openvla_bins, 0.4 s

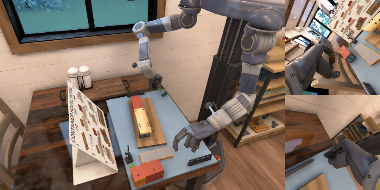R 70 -56 1244, -1 80 60, 61 -48 64, 8, tips 15 34 124, 24 57 125, 6 57 125, -10 42 56, -22 42 51. L 168 209 736, -32 90 30, 92 22 34, 68, tips 16 -5 125, 24 -88 126, 6 -88 126, -10 -40 66, -22 -39 59. Base. Camera 787, 1 -80 -61

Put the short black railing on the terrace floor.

128 126 125 128 128 128 0 128 128 128 128 128 128 128 128 128 128 128 128 128 128 128 128 128 128 128 128 128 182 128 128 128 128 128 128 128 128 128 128 128 128 128 128 128 128 128 128
